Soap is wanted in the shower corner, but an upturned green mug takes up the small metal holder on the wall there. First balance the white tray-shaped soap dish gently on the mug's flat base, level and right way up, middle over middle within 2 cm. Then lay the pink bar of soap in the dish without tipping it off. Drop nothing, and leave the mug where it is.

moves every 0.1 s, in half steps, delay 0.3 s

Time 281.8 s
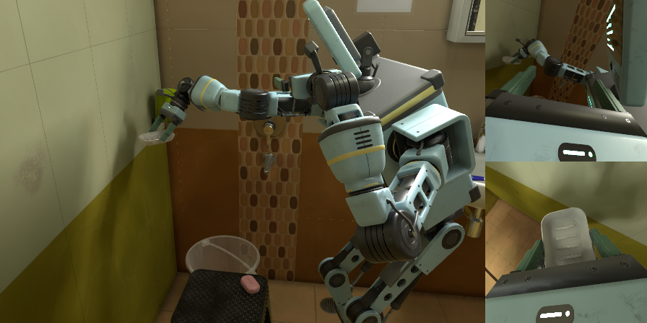C524 R412628610441572464448501585090e504592579 L531558506478507597597489523110e567619419

R499432548500536500500
R500436551500538502500
R504440551500538502500
R509444550500536500500
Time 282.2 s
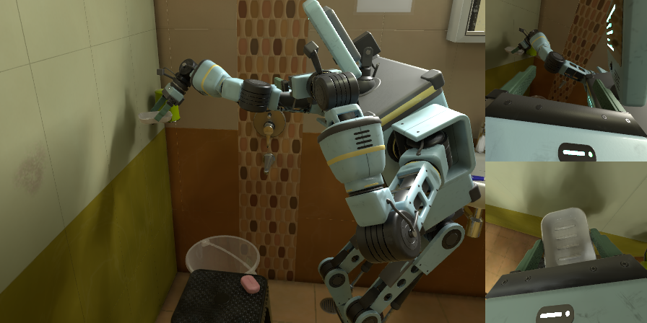C524 R411612620433572481473500596090e505586579 L531558506478507597597489523110e567619419

R510450552500536500500
R512454554500536500500
R516458555500536500500
R518464551500534500500e503486505
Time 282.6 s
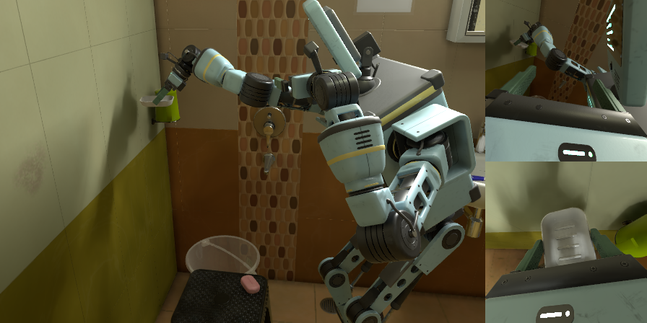C524 R413599632431572503504500600090e506581580 L531558506478507597597489523110e567619419

R519470547502532500500e501488504
R517478537502524500500
R510486524500516500500
R506494513
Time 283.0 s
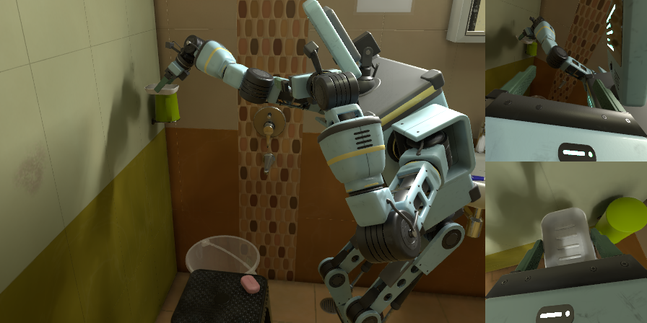C524 R416593642433572518526500597090e506579581 L531558506478507597597489523110e567619419

hold
hold
hold
R496500512
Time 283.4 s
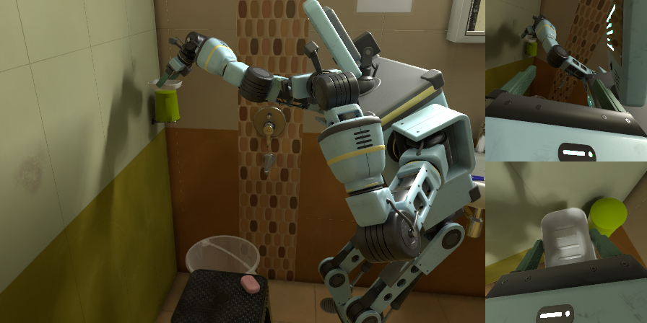C524 R418591646435572523533500594090e506578582 L531558506478507597597489523110e567619419

R493500529
R491502557
R488502579
R483504595
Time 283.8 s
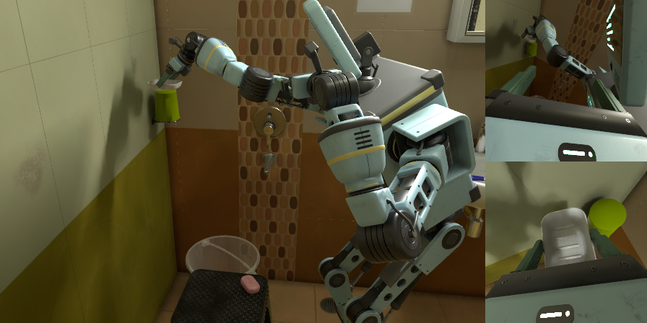C524 R417591650435572523532500595090e505578585 L531558506478507597597489523110e567619419

R483506599
R484518591502500502500
R489530573
R494536540
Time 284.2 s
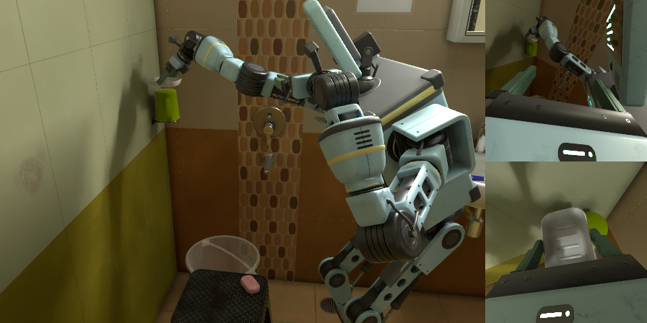C524 R413593670435572523533500595090e502577603 L531558506478507597597489523110e567619419

R498532514
R498524500
R500514500
hold
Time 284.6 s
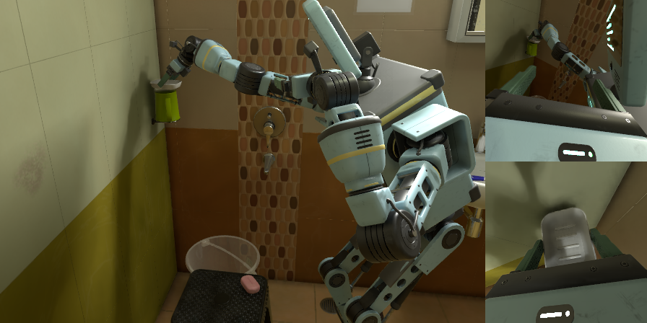C524 R412600677434572523533500595090e501580611 L531558506478507597597489523110e567619419

hold
R500502498500500498514
hold
hold
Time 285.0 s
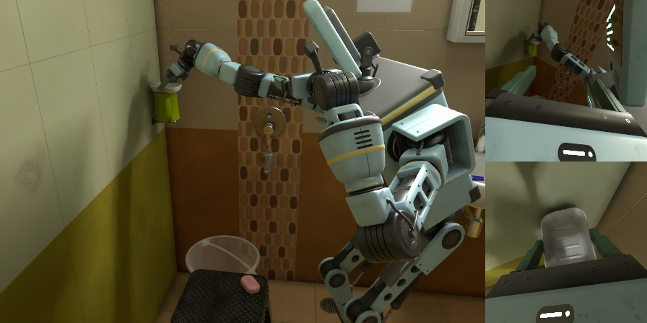C524 R412601677434572523533500595090e500581610 L531558506478507597597489523110e567619419

hold
R500498500
R504490499
R513480496
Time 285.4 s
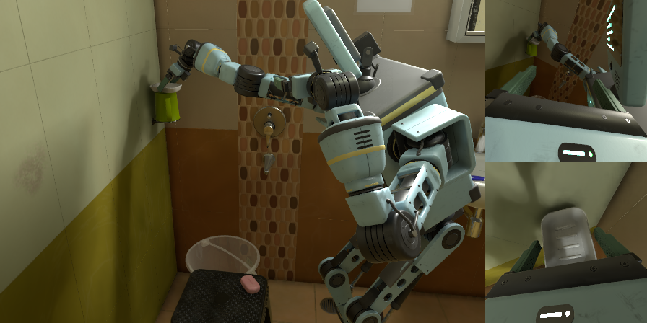C524 R412602677435572523533499595104e500581610 L531558506478507597597489523110e567619419

R524462491
R531448483
R541452460
R542468438
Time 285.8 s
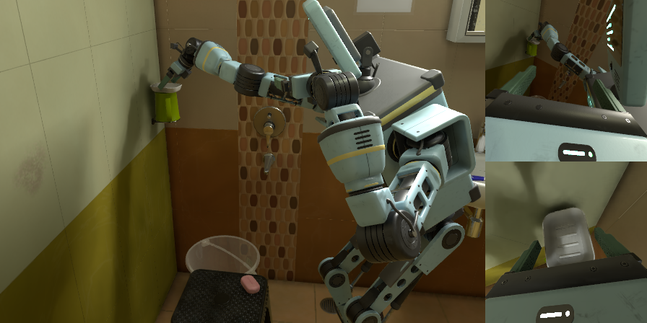C524 R416596676435572523533499595104e501579608 L531558506478507597597489523110e567619419

R539482431
R532492436
R523500453
R515500470
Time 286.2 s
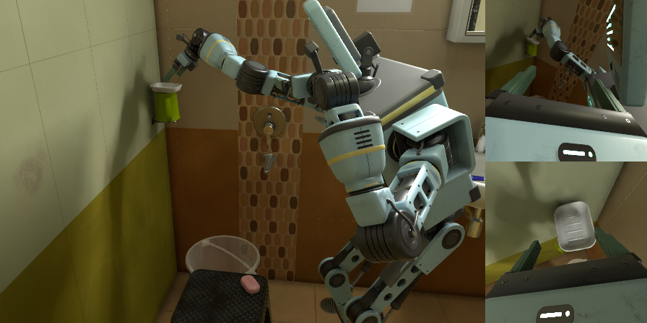C524 R423589665434572523532499595104e504575594 L531558506478507597597489523110e567619419

R506500487
hold
R500500500
hold
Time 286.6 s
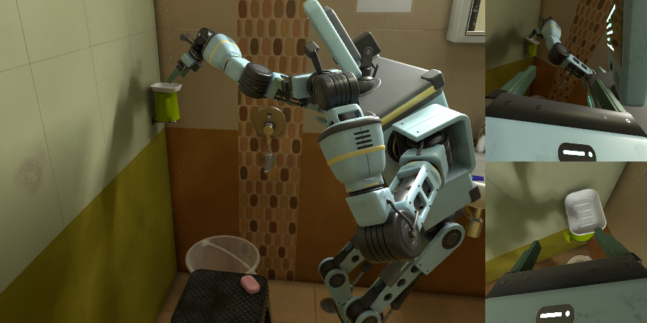C524 R427589658435572523532499595104e505576586 L531558506478507597597489523110e567619419

hold
R508496499498498498500
R519494497495494491497
R535492493492490485500
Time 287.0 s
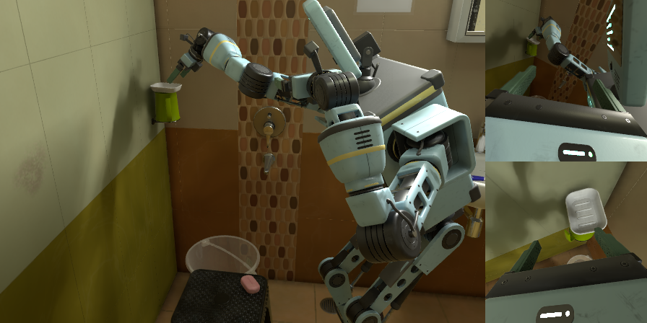C524 R427589658435572523532499595104e505576586 L531558506478507597597489523110e567619419

R550494490491484478500
R561498485490478476500
R565508484490474474494
R568524482491470478500
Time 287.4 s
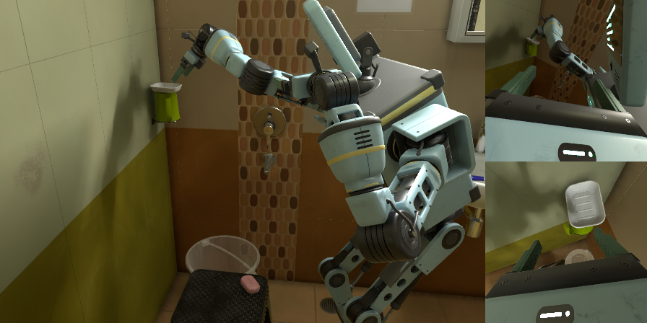C524 R435588656442581513523501597101e506572587 L531558506478507597597489523110e567619419

R568540480493466483496e507490491
R564556478494464487500e507500481
R561570473495464491497
R557584472494464497500
